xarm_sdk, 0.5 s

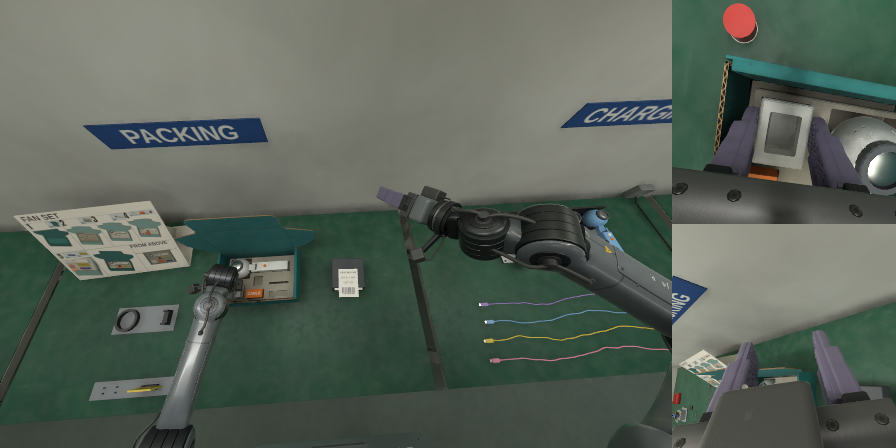R 502 -153 451, 71 50 -50, 12 -78 -61, 54. L 379 367 67, 0 30 -96, 100 0 0, 47. Base. Camera 222 -4 898, 44 -3 -90, -6 -100 0
right.set_servo_cartesian([501.9, -153.4, 450.5, -129.5, -38.0, -28.1])
right.set_gripper_position(493)
left.set_servo_cartesian([379.0, 366.7, 66.8, 179.9, -17.2, 90.2])
left.set_gripper_position(429)
base.move(0.0, 0.0, 0.0)

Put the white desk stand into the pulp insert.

right.set_servo_cartesian([502.1, -153.1, 450.4, -129.4, -38.0, -28.1])
left.set_servo_cartesian([378.8, 363.8, 55.2, 180.2, -22.9, 90.2])
left.set_gripper_position(387)
base.move(0.1, 0.1, 0.0)
